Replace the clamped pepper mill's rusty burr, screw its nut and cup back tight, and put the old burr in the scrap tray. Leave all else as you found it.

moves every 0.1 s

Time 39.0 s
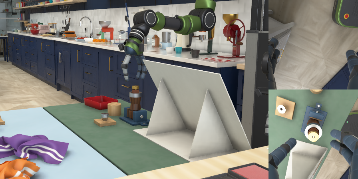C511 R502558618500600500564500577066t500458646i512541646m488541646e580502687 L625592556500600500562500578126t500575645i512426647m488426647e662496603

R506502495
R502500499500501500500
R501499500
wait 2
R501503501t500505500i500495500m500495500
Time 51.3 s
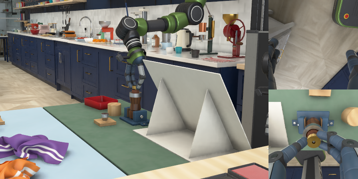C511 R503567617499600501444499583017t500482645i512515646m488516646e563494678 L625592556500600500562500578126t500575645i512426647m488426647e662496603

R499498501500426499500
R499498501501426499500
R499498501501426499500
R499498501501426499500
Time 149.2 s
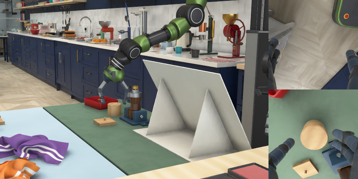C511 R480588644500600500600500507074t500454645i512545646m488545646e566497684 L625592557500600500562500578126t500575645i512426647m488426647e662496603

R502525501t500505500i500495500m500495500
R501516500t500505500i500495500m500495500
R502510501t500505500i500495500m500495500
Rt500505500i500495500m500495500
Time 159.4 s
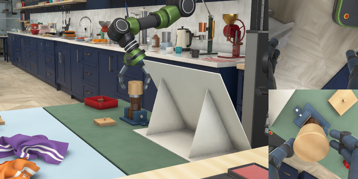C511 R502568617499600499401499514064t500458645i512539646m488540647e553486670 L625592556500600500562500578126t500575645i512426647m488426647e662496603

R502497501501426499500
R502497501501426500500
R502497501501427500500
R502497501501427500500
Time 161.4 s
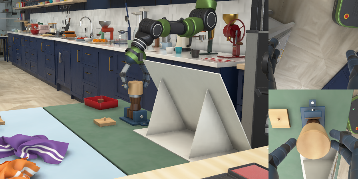C511 R503566617500600501584500554064t500458645i512539646m488540647e581502685 L625592556500600500562500578126t500575645i512426647m488426647e662496603

hold
R501499500499499500500
hold
hold
Rt500505500i500495500m500495500
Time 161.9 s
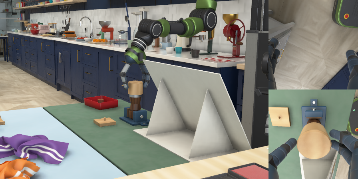C511 R503566617499600500583501555064t500458645i512539646m488540647e581502686 L625592556500600500562500578126t500575645i512426647m488426647e662496603

hold
Rt500505500i500495500m500495500
Rt500505500i500495500m500495500
Rt500505500i500500501m500500499
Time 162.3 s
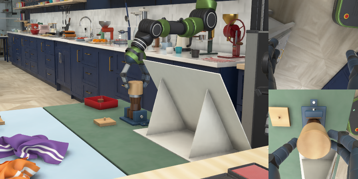C511 R503566617500600500583500555054t500464645i512535646m488536647e581502686 L625592556500600500562500578126t500575645i512426647m488426647e662496603

Rt500501500i500499500m500499500
Rt500507499i500494499m500494499
Rt500512497i500488498m500488498
R501499501500502500500t500516496i500486497m500485497
R501499501500512500500
R501499501500525500500t500516496i500486497m500485497
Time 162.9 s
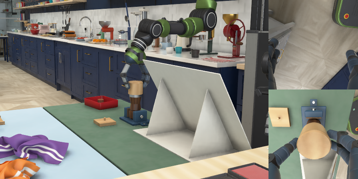C511 R503567617500600500585500553051t500466645i512534646m488535646e581502685 L625592556500600500562500578126t500575645i512426647m488426647e662496603

R501499501500543499500m500485498
R501499501500557499500
R501499500500567500500
R501499500501571501500
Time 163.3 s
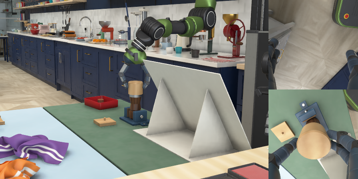C511 R503567617501600499600499500051t500466645i512533646m488534647e579500680 L625592556500600500562500578126t500575645i512426647m488426647e662496603

R501499500501573501500
R500499500501574501500
R500499500501574500500
R500499500501574500500
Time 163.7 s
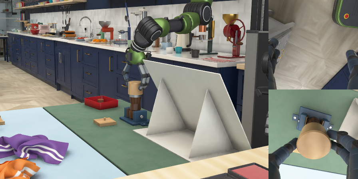C511 R503567618500600499568499427051t500466645i512533646m488534647e571494669 L625592557500600500562500578126t500575645i512426647m488426647e662496603

R500499500501574499500
R499499500501574499500
R499499500500574499500
R499499500500574499500
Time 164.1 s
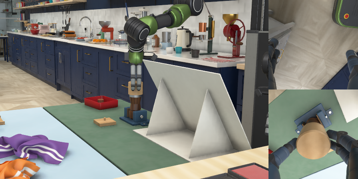C511 R503567617499600500492500400051t500465645i512533646m488533647e559484660 L625592556500600500562500578126t500575645i512426647m488426647e662496603

R499499501500574499500i500488498m500488498
R499499501500574499500
R499499501499574499500
R499499501499574499500
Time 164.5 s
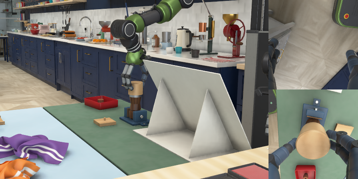C511 R503567617499600501421500438051t500464645i512532646m488533647e550477659 L625592556500600500562500578126t500575645i512426647m488426647e662496603

R499499501499574499500
R499499501499574499500
R500499501498575500500
R500499501498575500500
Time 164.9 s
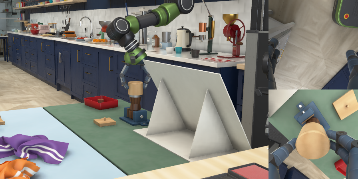C511 R503567617499600502401499516051t500464645i512532646m488533647e552484668 L625592556500600500562500578126t500575645i512426647m488426647e662496603

R500499501498575500500
R500499501498574500500
R500499501498574501500
R500499501498574501500
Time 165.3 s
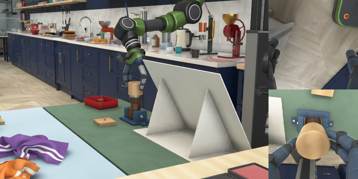C511 R503567617500600502445499584051t500464645i512532646m488533647e564495679 L625592556500600500562500578126t500575645i512426647m488426647e662496603

R500499501498574501500
R500499501499574501500
R500499501499571501500
R501499501499567502500
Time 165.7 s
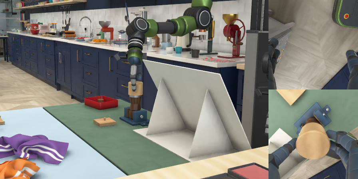C511 R503567617502600502525498597051t500464645i512532646m488533647e575500685 L625592556500600500562500578126t500575645i512426647m488426647e662496603

R500499500498551502500
R500499500499531502500
R500499500499513502500
hold
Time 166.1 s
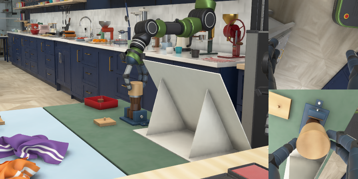C511 R503567617501600500564500576051t500465645i512532646m488533647e580502686 L625592556500600500562500578126t500575645i512426647m488426647e662496603

hold
hold
hold
R500499501500498500500t500515498i500489498
R500499501500495500500t500507499i500495499m500495499
